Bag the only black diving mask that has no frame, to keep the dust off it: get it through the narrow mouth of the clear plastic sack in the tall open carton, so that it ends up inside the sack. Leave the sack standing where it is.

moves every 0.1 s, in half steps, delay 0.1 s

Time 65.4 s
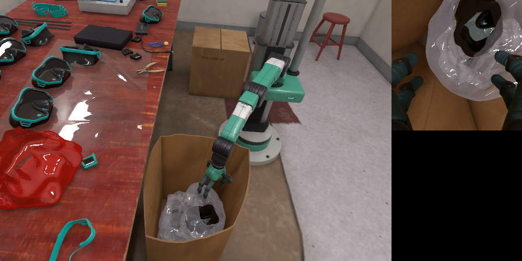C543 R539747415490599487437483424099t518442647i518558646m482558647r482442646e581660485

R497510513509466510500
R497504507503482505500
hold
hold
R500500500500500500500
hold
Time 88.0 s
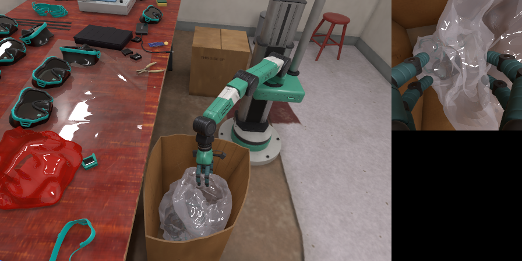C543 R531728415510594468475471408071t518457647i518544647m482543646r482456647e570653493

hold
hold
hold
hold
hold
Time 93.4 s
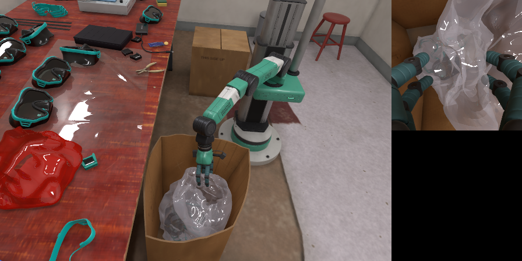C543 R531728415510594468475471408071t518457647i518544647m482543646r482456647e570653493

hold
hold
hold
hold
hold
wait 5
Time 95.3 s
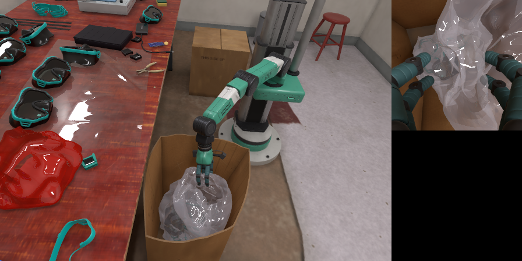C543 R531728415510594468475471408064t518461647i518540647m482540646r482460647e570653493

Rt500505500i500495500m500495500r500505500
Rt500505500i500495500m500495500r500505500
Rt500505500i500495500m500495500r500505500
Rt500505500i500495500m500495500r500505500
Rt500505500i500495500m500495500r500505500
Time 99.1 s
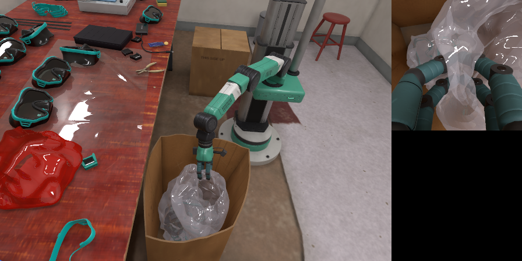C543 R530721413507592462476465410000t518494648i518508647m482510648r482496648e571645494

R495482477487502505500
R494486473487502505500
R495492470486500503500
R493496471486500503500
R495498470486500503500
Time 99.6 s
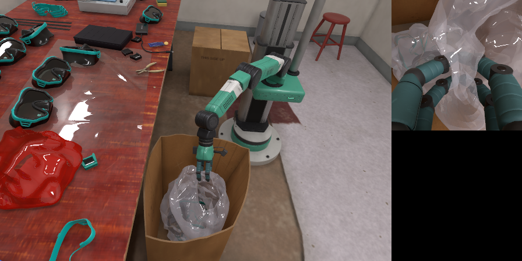C543 R528718407504588452476454414000t518494648i518508647m482510648r482496647e571645494

R496498474488502503500
R496498482
R498498492496500501500
hold
hold
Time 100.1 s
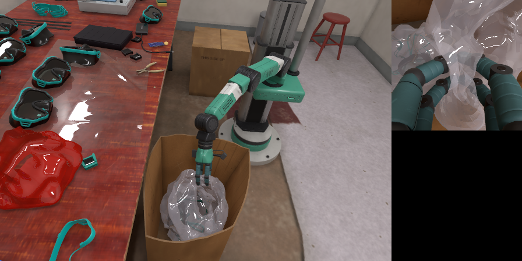C543 R527718402502585447476449417000t518494648i518508647m482510648r482496648e571647494

hold
hold
hold
hold
hold
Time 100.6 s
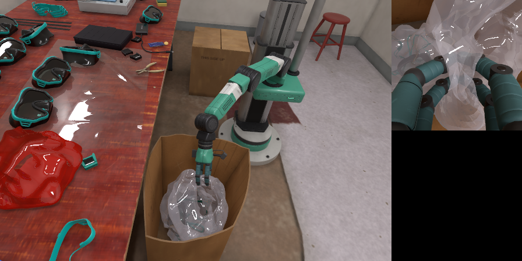C543 R527718402502585447476449417000t518494648i518508647m482510648r482496648e571647494

hold
hold
hold
hold
hold
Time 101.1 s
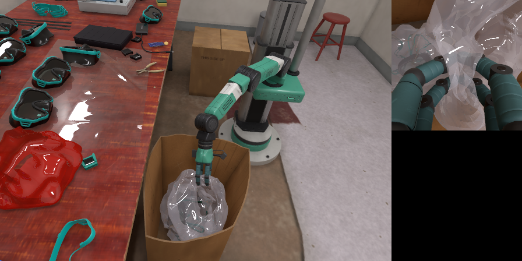C543 R527718402502585447476449417000t518494648i518508646m482510648r482496648e571647494

hold
hold
hold
hold
hold
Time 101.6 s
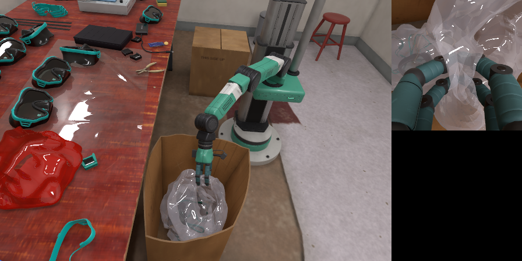C543 R527718402502585447476449418000t517494648i518508646m482510648r482496648e571647494

hold
hold
hold
hold
hold
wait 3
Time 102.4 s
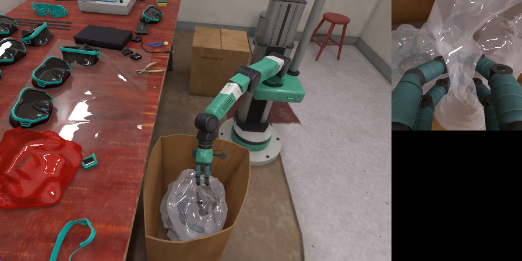C543 R527718402502585447476449418000t517494648i518508646m482510648r482496648e571647494

hold
hold
hold
hold
hold
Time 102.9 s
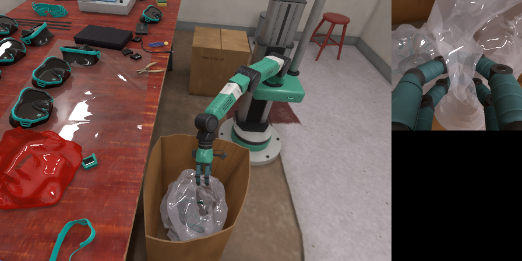C543 R527718402502585447476449418000t517494648i518507646m482510648r482496648e571647494

hold
hold
hold
hold
hold
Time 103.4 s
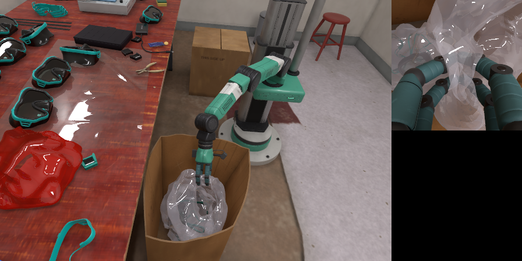C543 R527717402502584446476448418000t518494648i518507646m482509648r482496648e571647494

hold
hold
hold
hold
hold
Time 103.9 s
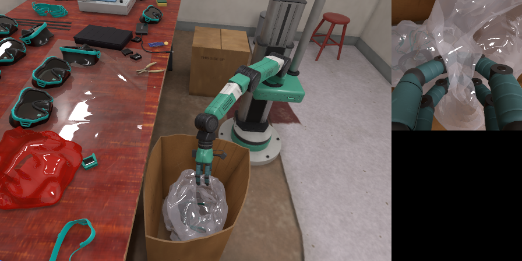C543 R527718402502585447476449417000t518494648i518507646m482509648r482495648e571647494

hold
hold
hold
hold
hold
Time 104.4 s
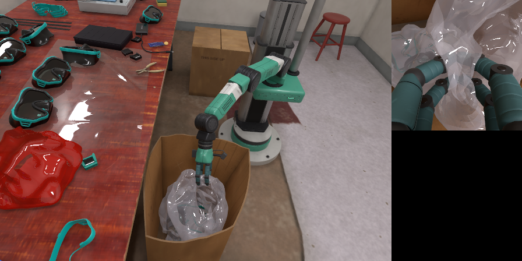C543 R527718402502585447476449418000t518494648i518507646m482509648r482495648e571647494

hold
hold
hold
hold
hold
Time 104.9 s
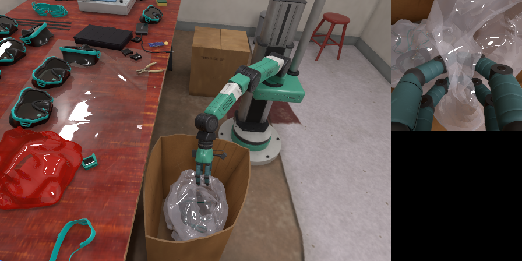C543 R527718402502585447476449418000t518494648i518507646m482509648r482495648e571647494

hold
hold
hold
hold
hold
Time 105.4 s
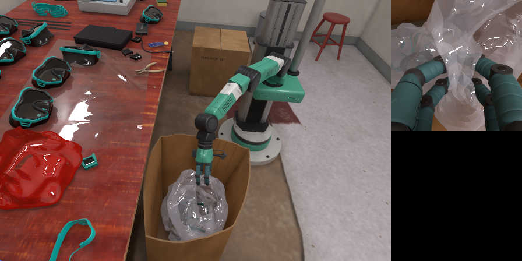C543 R527718402502585447476449418000t518494648i518507646m482509648r482495648e571647494

hold
hold
hold
hold
hold
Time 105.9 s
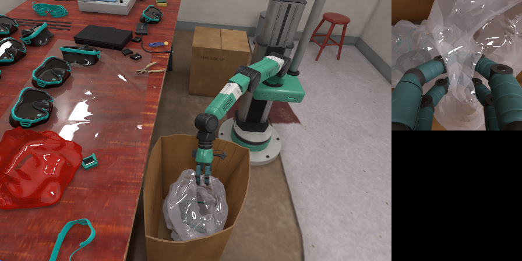C543 R527718402502585447476449418000t518494648i518507646m482509648r482495648e571647494

hold
hold
hold
hold
hold
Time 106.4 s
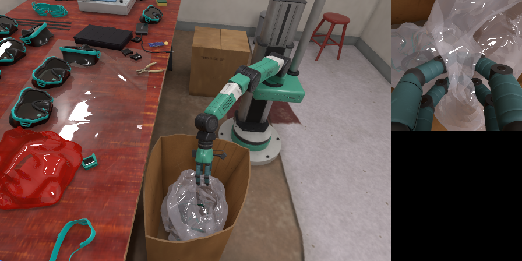C543 R527718402502585447476449418000t518494648i518507646m482509648r482495648e571647494

hold
hold
hold
hold
hold
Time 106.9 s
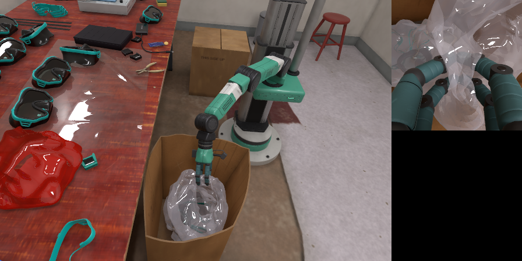C543 R527718402502585447476449418000t518494648i518507646m482509648r482495648e571647494

hold
hold
hold
hold
hold
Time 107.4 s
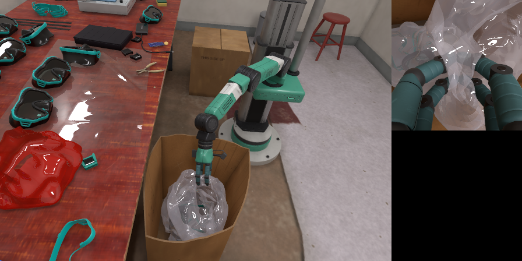C543 R527718402502585447476449418000t518494648i518507646m482509648r482495648e571647494

hold
hold
hold
hold
hold
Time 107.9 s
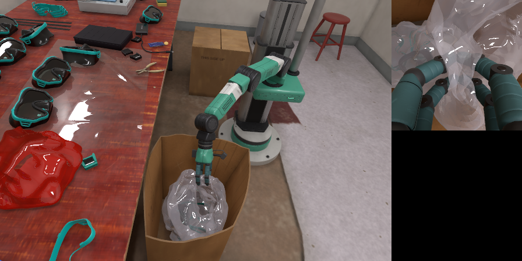C543 R527718402502585447476449418000t518494648i518507646m482509648r482495648e571647494

hold
hold
hold
hold
hold
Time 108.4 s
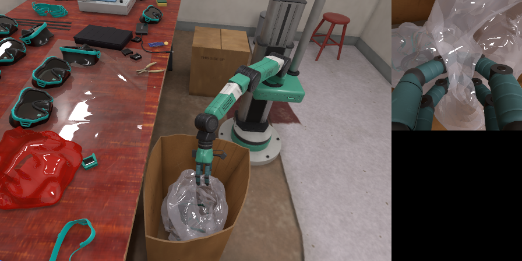C543 R527718402502585447476449418000t518494648i518507646m482509648r482495648e571647494

hold
hold
R497498497498500500500
R494500491496500501500
R493500489494500501500
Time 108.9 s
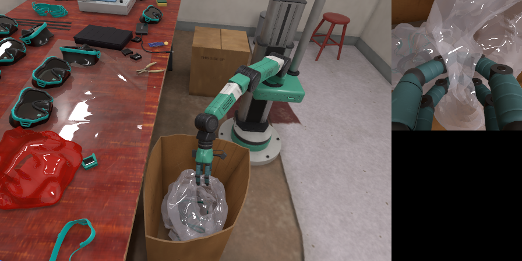C543 R527717402502584446476448418000t518494648i518507646m482509648r482495648e571648494

R493502489494500501500
R493498489492500502500
R493500489
R493498489494500501500
R493500489494500501500
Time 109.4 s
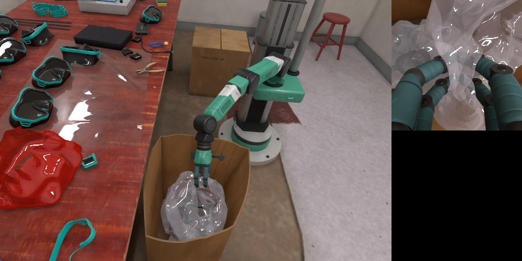C543 R525718399502582443477444420000t518494648i518507646m482509648r482495648e570651493

R491500488492500502500
R491502488492502502500
R493506489
R496512493496500501500
R497518495
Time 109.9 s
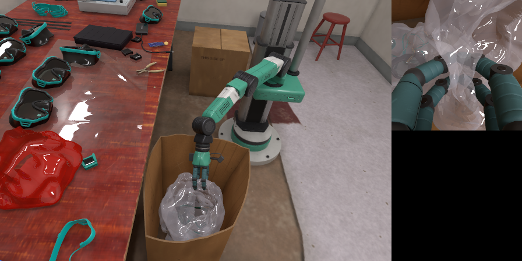C543 R524719397501579439476441423000t518494648i518507646m482509648r482495648e570655493

R498522498
R498524500
R500526500
R500528500
R500526500
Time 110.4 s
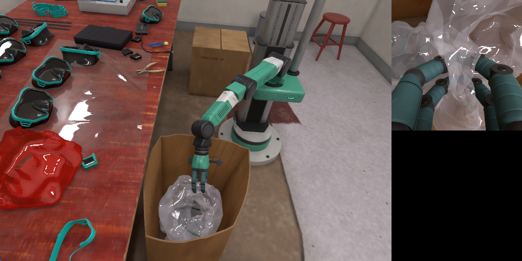C543 R523724396501579438477440423000t518494648i518507646m482509648r482495648e569659493

R500526500
R500526502
R504526507504500499500
R507516513507500496500
R509510521511498495500
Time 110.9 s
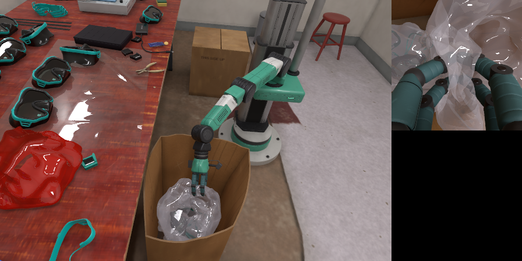C543 R524730397501579439477441423000t518494648i518507646m482509648r482495648e569662493

R512504524513498495500
R512498526513498495500
R514494526513498495500
R514490524513498495500
R516486523513498495500
